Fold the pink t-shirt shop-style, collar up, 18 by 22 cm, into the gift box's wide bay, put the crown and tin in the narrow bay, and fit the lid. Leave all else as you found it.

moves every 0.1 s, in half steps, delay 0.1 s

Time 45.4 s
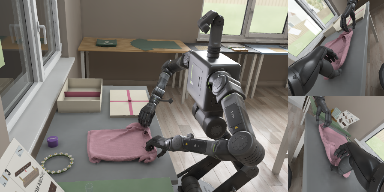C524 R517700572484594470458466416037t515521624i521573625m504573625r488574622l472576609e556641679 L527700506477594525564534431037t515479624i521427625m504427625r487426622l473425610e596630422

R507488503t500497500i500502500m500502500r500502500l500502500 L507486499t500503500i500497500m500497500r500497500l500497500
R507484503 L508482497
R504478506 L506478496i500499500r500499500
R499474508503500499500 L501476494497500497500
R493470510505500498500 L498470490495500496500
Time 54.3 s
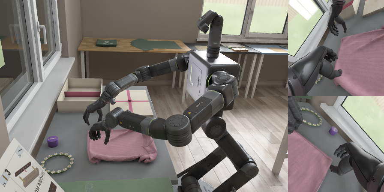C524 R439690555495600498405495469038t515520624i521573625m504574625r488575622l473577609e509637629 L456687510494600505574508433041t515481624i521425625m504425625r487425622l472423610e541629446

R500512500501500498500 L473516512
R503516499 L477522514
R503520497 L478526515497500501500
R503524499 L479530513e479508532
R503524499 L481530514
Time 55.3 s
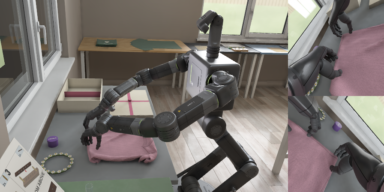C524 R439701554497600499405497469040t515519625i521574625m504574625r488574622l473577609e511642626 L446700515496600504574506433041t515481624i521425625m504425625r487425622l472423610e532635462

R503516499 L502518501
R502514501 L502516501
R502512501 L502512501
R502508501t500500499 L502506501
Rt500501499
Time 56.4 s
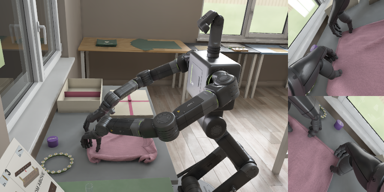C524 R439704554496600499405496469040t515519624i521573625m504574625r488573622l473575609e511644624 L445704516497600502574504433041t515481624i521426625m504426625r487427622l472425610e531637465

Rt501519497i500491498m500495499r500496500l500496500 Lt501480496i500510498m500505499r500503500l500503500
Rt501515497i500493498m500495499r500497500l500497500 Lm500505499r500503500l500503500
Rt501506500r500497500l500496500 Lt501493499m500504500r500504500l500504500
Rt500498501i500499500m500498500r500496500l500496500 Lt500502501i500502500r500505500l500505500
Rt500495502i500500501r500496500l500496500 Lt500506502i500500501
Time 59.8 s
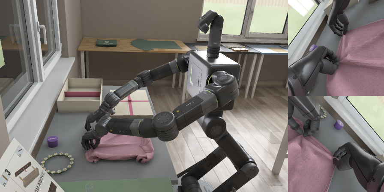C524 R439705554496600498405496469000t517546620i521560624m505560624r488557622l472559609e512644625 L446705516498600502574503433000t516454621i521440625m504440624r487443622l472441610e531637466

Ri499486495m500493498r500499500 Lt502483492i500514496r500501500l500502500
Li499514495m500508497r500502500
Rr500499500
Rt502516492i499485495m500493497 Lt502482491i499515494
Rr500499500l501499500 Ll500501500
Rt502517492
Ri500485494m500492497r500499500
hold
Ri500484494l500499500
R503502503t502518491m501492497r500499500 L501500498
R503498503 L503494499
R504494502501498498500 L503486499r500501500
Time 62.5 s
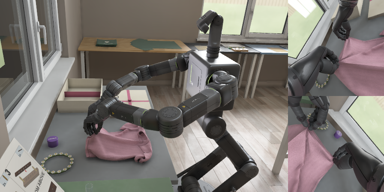C524 R444685549497600498409496459000t517548621i520560626m504555624r488552622l473554609e508636628 L450676512497600503574504433000t516454621i520440625m504441625r488446622l472443610e534623452

R511468490500496500500 L509458493
R510474491500496500500 L509466493
R508478492500496500500 L509472495
L505482498
R503494499500498500500
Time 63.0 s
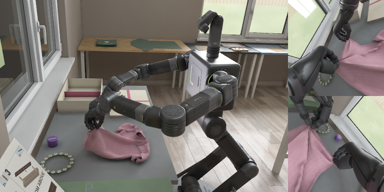C524 R445679547497600498410496457000t517548621i520560626m504555624r488552622l473554609e507634628 L452669510497600503574504433000t516454621i520440625m504441625r488446622l472443610e535620450

hold
hold
hold
hold
hold
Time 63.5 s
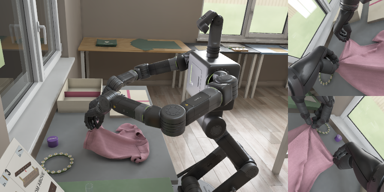C524 R445679547497600498410496456000t517548621i520560626m504555624r488552622l473554609e507633628 L452669510498600503574504433000t516454621i520440625m504441625r488446622l472443610e535620450

L506496502
hold
L504496500
hold
hold
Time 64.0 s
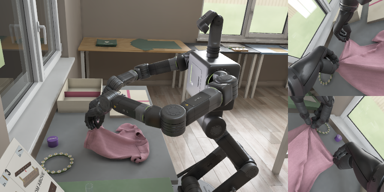C524 R445679547497600498410496456000t517548621i520560626m504555624r488552622l473554609e507633628 L452669510498600503574504433000t516454621i520440625m504441625r488446622l472443610e536620449

hold
hold
hold
R506494487e494492489 L504496486e503492493
R508492473 L506492472
R508490456 L508490456
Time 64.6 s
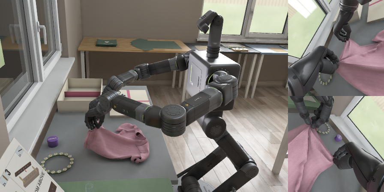C524 R445679546497600498410496456000t517548621i520560626m504555624r488552622l473554609e507633628 L452669510498600503574504433000t516454621i520440625m504441625r488446622l472443610e536620449

R509490449 L511490450
R510490448 L512490448
R510490452 L510490452
R507492464 L508492462
R506492476 L505494474
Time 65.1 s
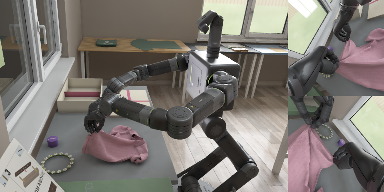C524 R447677534497600498410497456000t517548621i520560626m504555624r488552622l473554609e505632618 L454667498497600503574504433000t516454621i520440625m504441625r488446622l472443610e541619443

R503496493 L503496493
R500500504500502500500 L500500504
R497504516 L499506517
R496508524500502500500 L497510523
R495510531 L495514531
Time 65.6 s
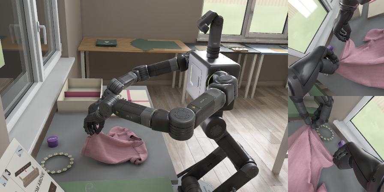C524 R447677532497600499410497457000t517548621i520560626m504555624r488552622l473554609e505632615 L454667495498600503574504433000t516454621i520440625m504441625r488446622l472443610e542619442

R493512536500502500500 L493516536
R493514541 L493520541
R493518545500502500500e505502533 L492524542
R492520549500502500500 L493526547
R489520550 L492526549499500502500e476506529
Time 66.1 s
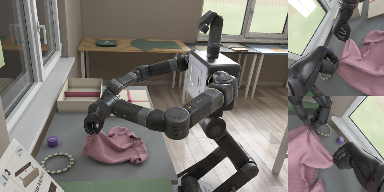C524 R445681542497600499409497458000t517548621i520560626m504555624r488552622l473554609e507634624 L452673505498600503574503433000t516454621i520440625m504441625r488446622l472443610e537622448

R489520550500502500500 L490528548
R489520550 L490528548
R492520549500502500500 L490530548
R492522544500502500500 L492528544
R492520542 L491528540
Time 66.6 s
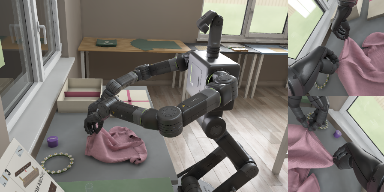C524 R443686552497600499409497459000t517548621i520560626m504555624r488552622l473554609e509636630 L450680515497600502574504433000t516454621i520440625m504441625r488446622l472443610e533624455

R491520540500502500500 L494528539
R492518538 L493528536
R491518535500504500500 L493526536
R491520535 L492530534
R491522535500504500500 L492532534
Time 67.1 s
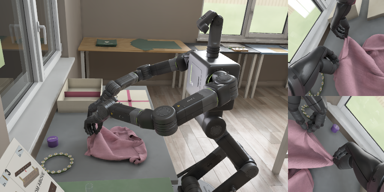C524 R440692562497600499408497461000t517548621i520560626m504555624r488552622l473554609e511637636 L447687525497600502574504433000t516454621i520440625m504441625r488446622l472443610e529628462

R493524536 L492534534
R491524535499502502500e507502514 L492532534
R492522534499502502500 L493532532
R493522532500504500500 L494532530
R494520528 L492530527
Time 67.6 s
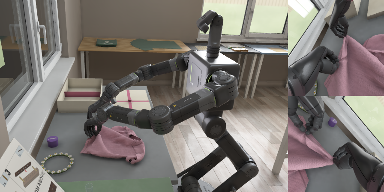C524 R438698571497600498407496463000t517548621i520560626m504555624r488552622l473554609e514638640 L445696533497600503574504433000t516454621i520440625m504441625r488446622l472443610e527633472

R493518525 L494528524
R493514521500502500500 L496520520
R497510516 L497516516
R500504509 L498508510
R500500504
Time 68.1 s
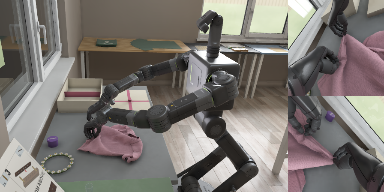C524 R436703577497600499406497465000t517548621i520560626m504555624r488552622l473554609e515640641 L443702539497600502574504433000t516454621i520440625m504441625r488446622l472443610e525636480

hold
hold
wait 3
R503496497 L503498497
R504496495
hold
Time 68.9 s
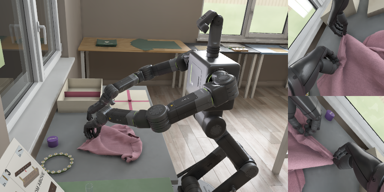C524 R436703577497600499406497465000t517548621i520560626m504555624r488552622l473554609e515640642 L443703539497600502574504433000t516454621i520440625m504441625r488446622l472443610e525636481

hold
hold
hold
R501498498
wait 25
Lt502484492i500514495
Lt501488495i500512496m500506498
L503496499t501490496i500511497m500505499
Lt500494498i500508498m500504499r500498500l500499500
Lt500505501i500502499m500500499r500495500l500495500
L502496496t499512503i500497500m500496500r500492500
Lt499514502i500496500l501494500
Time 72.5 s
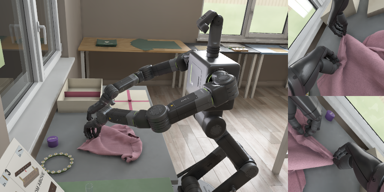C524 R436703577497600499406497465000t517548621i520560626m504555624r488552622l473554609e515640641 L443703539497600502574504433000t516456622i521441625m504442625r488444622l472442610e525636480

L503494499t499511502l500495500
Lt500504500
Lt500501500
Lt500502500i500498500m500497500r500497500l500497500
hold
L503496499t500503500i500497500m500497500r500496500l500497500
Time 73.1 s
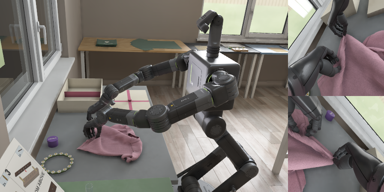C524 R436703577497600499406497465000t517548621i520560626m504555624r488552622l473554609e515640641 L443702539497600502574504433019t515470624i521436625m504436625r487436622l472434610e525636480

L503494499t500504500i500496500m500497500r500496500l500497500
L501492498i500497500
L502484496t500504500i500497500m500496500r500497500l500496500
L502474496i500498500r500498500e495482491
L502464494t500504500i500497500m500496500r500497500l500496500
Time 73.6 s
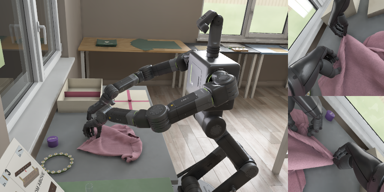C524 R436703577497600499406497465000t517548621i520560626m504555624r488552622l473554609e515640641 L443701539497600502574504433027t515474624i521432625m504432625r487431622l472430610e525636480

L502458494i500497500
L504462491t500504500i500496500m500497500r500496500l500497500
L501470487
L500484480
L499492473500498500500
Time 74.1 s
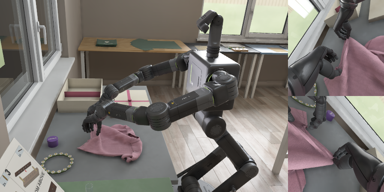C524 R436703577497600499406497465000t517548621i520560626m504555624r488552622l473554609e515640641 L443693537497600502574504433037t515479624i521427625m504427625r487427622l472425610e525631476

L495496461
L496498450500498500500
L494498443500498500500
L495498437m500499500l500499500
L495498437500498500500
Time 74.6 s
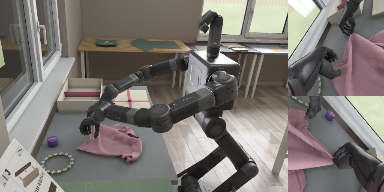C524 R436703577497600499406497465000t517548621i520560626m504555624r488552622l473554609e515640641 L441692528497600502575504434038t515480624i521427625m504427625r487426622l472425610e526631471

L493498440500498500500
L493498451500498500500
L496498459500498500500
L500496476500498500500
hold
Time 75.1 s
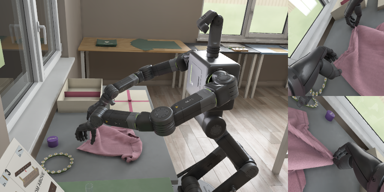C524 R436703577497600499406497465000t517548621i520560626m504555624r488552622l473554609e515640641 L439692514497600502576504435039t515480624i521427625m504426625r487426622l472424610e528632467

hold
hold
L502498501
hold
L502498501
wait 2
L497504503500494500500e494496508
L490510502500490500500e492498514
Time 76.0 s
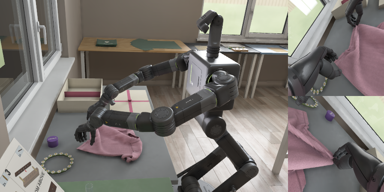C524 R436703577497600499406497465000t517548621i520560626m504555624r488552622l473554609e515640641 L439692513497600502577504436039t515480624i521427625m504426625r487426622l472424610e529631466

L483516504500486500500e490502524
L481520503500486500500
L481522503500486500500
L482522501500486500500
L487522501499486502500
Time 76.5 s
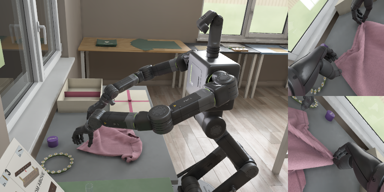C524 R436703577497600499406497465000t517548621i520560626m504555624r488552622l473554609e515640641 L434697514498600502584503445039t515480624i521427625m504426625r487426622l472424610e526633473

L491520500499486502500
L497520501
L500520500
L503520499
L502516501
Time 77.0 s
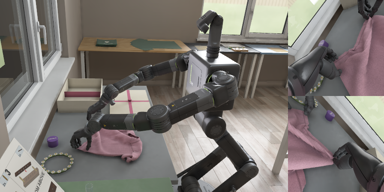C524 R436703577497600499406497465000t517548621i520560626m504555624r488552622l473554609e515640641 L432703514497600502587503451039t515480624i521427625m504426625r487426622l472424610e525635477

hold
hold
hold
Lr500501500l500501500
L505504498502500501500t500498500i500502500m500502500r500502500
Lt501495500r500506500l500506500
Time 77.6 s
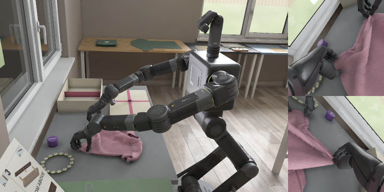C524 R436703577497600499406497465000t517548621i520560626m504555624r488552622l473554609e515640641 L432704514497600501587503451039t515480624i521427625m504426625r487426622l472424610e525635478

Lt501489498i500505499m500503499
L503504499t501484497i500507499m500504499
Lt501484497i499508499m501505499r500502500l500503499
Li499506499r500502500
Lt500496500m500503500r500504500l500504500
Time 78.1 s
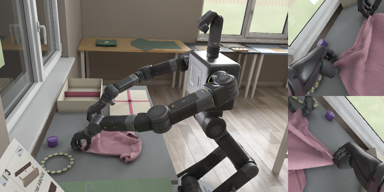C524 R436703577497600499406497465000t517548621i520560626m504555624r488552622l473554609e515640641 L432705514497600502587504452016t516464621i521435624m504432624r487432622l472431609e525636478

Lt500502501i500502500m500502500r500505500l500504500
Lt500504502i501500501m500502501l500504500
Lt500506502r500503500
Li500499501m500500501r500501500
Lt499506501i500497500m500499500r500498500l500498500
Lt499508502i500496501m500498501r500495500l501495500
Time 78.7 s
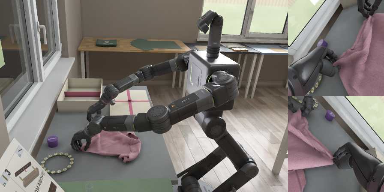C524 R436703577497600499406497465000t517548621i520560626m504555624r488552622l473554609e515640641 L432704515496600502587504452016t516466623i521437625m504435625r487438622l472436609e526636478

Li500496501r500494500l501494500
Lt499505502i500499501m500500501r500498500l500498500
Lt500505501
Lt500501501i500501500m500501500r500505500l500505500
Lt500495499i500504499m500502499r500506500l500507500
Lt501491498i500506499m500503499
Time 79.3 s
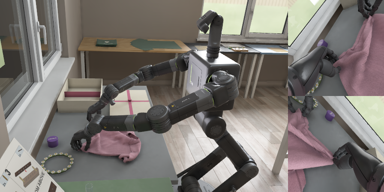C524 R436703577497600499406497465000t517548621i520560626m504555624r488552622l473554609e515640641 L432704515496600502587504452021t515470624i521434626m504434626r487434622l472432609e525636478

Li500505499
Lt501494498i500504499m500502499r500502500
Lt500493498i500504499m500503499l500501500
Lt500492498i500505499r500502500
Lt501488496i500507498m500504500
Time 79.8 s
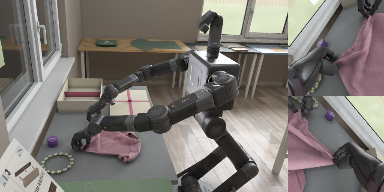C524 R436703577497600499406497465000t517548621i520560626m504555624r488552622l473554609e515640641 L432705515496600502587504452005t516459621i521441624m504438624r487440622l472439609e526636478

Lt501486494i499509497m500505499r500502500l500502500
Lt501485494i499510497m500505499
Lt502484492i499511496m500505498r500502500l500502500
Lt502482491i500512495m500506498
Lt502481491i500513495r500502500l500502500
hold
Lt502481491
Lt502480491i499514495m500506498
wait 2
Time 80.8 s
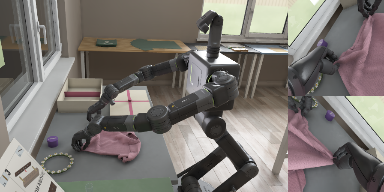C524 R436703577497600499406497465000t517548621i520560626m504555624r488552622l473554609e515640641 L432705514496600502587504452001t516457622i521441625m504442625r487445622l472443609e526636478

Li499515495m501507498r500501500l501501500
Lt502480490
Lt502479490
Li500515494m500507497r500501500l500501500
hold
Li499516494m500508497r500501500l500501500
Lt502478489
hold
R503492499500502500500 L508494497498496499500r500501500l500501500
R504482500 L514484493500490500500
R507472499501502503500 L520472489500484500500
R510464498 L523464488500482500500t503477489
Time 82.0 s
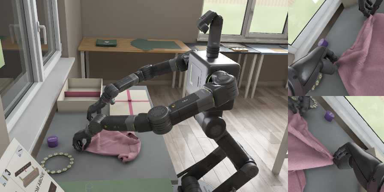C524 R436701577497600499406497466000t517548621i520560626m504555624r488552622l473554609e515640642 L434703514496600502589504455000t516457622i520442625m504443625r487447622l473445609e526635475

R511460496 L527458488499482502500e511468450
R510458498 L530456487500484500500
R511456496500502500500 L531450485502484501500
R512454498 L531450483502482501500
R512450497 L533448484500482500500
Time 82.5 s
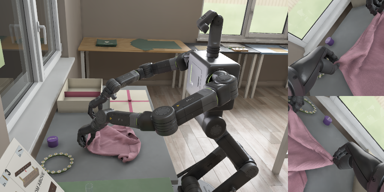C524 R438692576496600499406496467000t517548621i520560626m504555624r488552622l473554609e515637644 L440693510495600501595505469000t516457622i520441625m504442625r487447622l473446609e529628462

R512448497e495476511 L533446484500482500500
R513448495e495476511 L533442484500482500500
R512448497500502500500e496478509 L535444485501482498500
R512446497e496480509 L535442485501484498500
R515444496499502502500e497478507 L534442487500484500500
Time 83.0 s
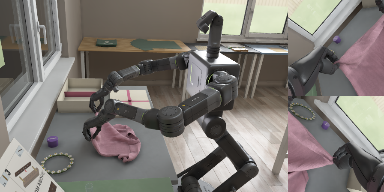C524 R441680575496600499405496468000t517548621i520560626m504555624r488552622l473554609e514632647 L448680506495600501599505484000t516457622i520441625m504442625r487447622l473446609e534623452

R517444496 L534442487500484500500
R515444496 L533442488500482500500
R517446496 L531444489500486500500
R517444496 L530442491
R518442495 L528440490e513466480
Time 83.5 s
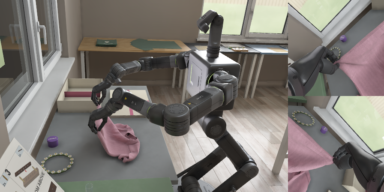C524 R445665574495600499405495469000t517548621i520560626m504555624r488552622l473554609e513626649 L456665503494600500600506497000t515457622i520441625m504442625r487447622l473446609e539616445

R520438494 L531438489
R524436491 L529436489
R526432491 L528432490
R526430491 L528430490
R528428490 L530428491
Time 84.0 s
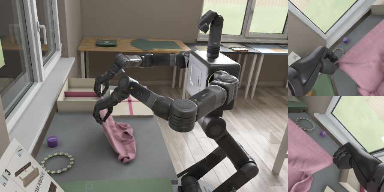C524 R449652572495600499405495469000t517548621i520560626m504555624r488552622l473554609e512621650 L462651501494600500600506497000t515457622i520441625m504442625r487447622l473446609e542610441

R528428490499500502500e492466499 L528430490
R531430489e493464497 L527430492e512466488
R530430491 L527430492e514466489
R533428490 L529428493499500502500e516462489
R534430493 L531430494e516470489
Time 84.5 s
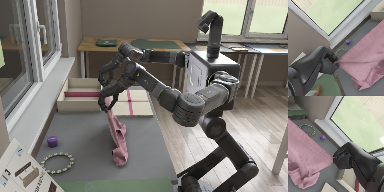C524 R457633570494600498405494469000t517548621i520560626m504555624r488552622l473554609e510612649 L469633498494600500600506497000t515457622i520441625m504442625r487447622l473446609e546600437

R535430494 L531430494
R537434494 L531434494
R537436496 L532438497
R537438496 L533440499
R538444499 L535444500
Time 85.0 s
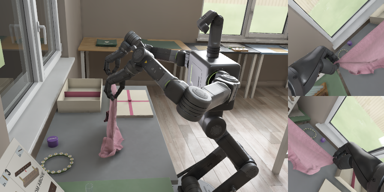C524 R464619568494600498405494469000t517548621i520560626m504555624r488552622l473554609e509605647 L476618497493600500600507496000t515457622i520441625m504442625r487447622l473446609e549595435

R539448500499500502500 L536448503
R538452503 L538450503
R540456504 L539456506
R545460507 L543460506
R551460509501500498500e509462510 L551462509
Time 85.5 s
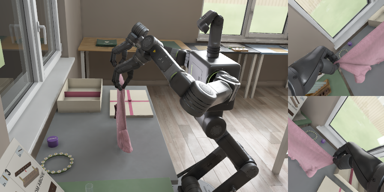C524 R474607568493600498405493469000t517548621i520560626m504555624r488552622l473554609e509599646 L484607497493600500600507497000t515457622i520441625m504442625r487447622l473446609e551590434

R556462511e516450518 L557462510e517474496
R562462512e519444521 L562462512e521476492
R568466510e522446520 L568464510e522474494
R568468510e524446519 L568468510
R566470509501500498500e525448517 L565470511501500498500
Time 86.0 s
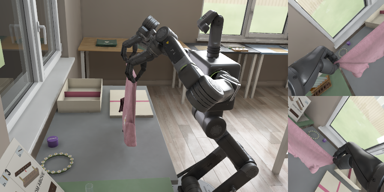C524 R488599570494600498405493469000t517548621i520560626m504555624r488552622l473554609e512588650 L499598499493600500600507497000t515457622i520441625m504442625r487447622l473446609e556585433

R563470510e526450516 L563472510
R559474510e526456516 L559476510499500497500
R552478510499500497500e524462510 L551476509
R544482508e522468510 L542480508
R530486506501500498500e517474505 L530484506501500498500
